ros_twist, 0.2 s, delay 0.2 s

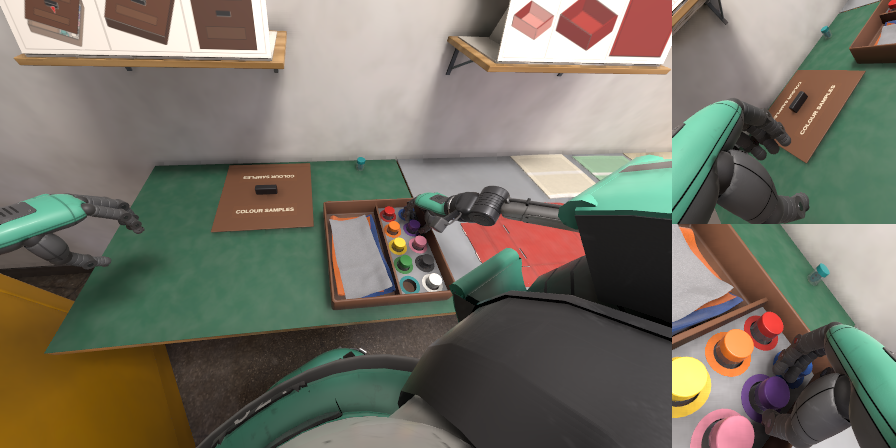R 326 -460 53, 7 -3 -100, 100 -3 7, 35, tips 14 22 124, 24 71 125, 7 72 125, -10 41 66, -22 39 59. L 455 163 227, 13 -20 -97, -54 81 -24, 50, tips 15 -14 124, 21 -79 126, 4 -79 125, -13 -79 122, -28 -82 109. Base. Head -30 48. Camera 108 -39 559, 51 -33 -79, -50 -87 5

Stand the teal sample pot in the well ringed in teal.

right_twist: {linear: {x: 0.025, y: -0.004, z: 0.080}, angular: {x: 0.00, y: 0.00, z: 0.00}}
right_gripper: {position: 0.035}
right_thumb: {thumb_x: 0.000, thumb_y: 0.000, thumb_z: 0.000}
right_index: {index_x: 0.000, index_y: 0.000, index_z: 0.000}
right_middle: {middle_x: 0.000, middle_y: 0.000, middle_z: 0.000}
right_ring: {ring_x: 0.000, ring_y: 0.000, ring_z: 0.000}
right_little: {little_x: 0.000, little_y: 0.000, little_z: 0.000}
left_twist: {linear: {x: 0.000, y: 0.000, z: 0.000}, angular: {x: 0.00, y: 0.00, z: 0.00}}
left_gripper: {position: 0.050}
left_thumb: {thumb_x: 0.000, thumb_y: 0.000, thumb_z: 0.000}
left_index: {index_x: 0.000, index_y: 0.000, index_z: 0.000}
left_middle: {middle_x: 0.000, middle_y: 0.000, middle_z: 0.000}
left_ring: {ring_x: 0.000, ring_y: 0.000, ring_z: 0.000}
left_little: {little_x: 0.000, little_y: 0.000, little_z: 0.000}
cmd_vel: {linear: {x: 0.000, y: 0.000}, angular: {z: 0.00}}
head: {pan: 0.00, tilt: 0.00}
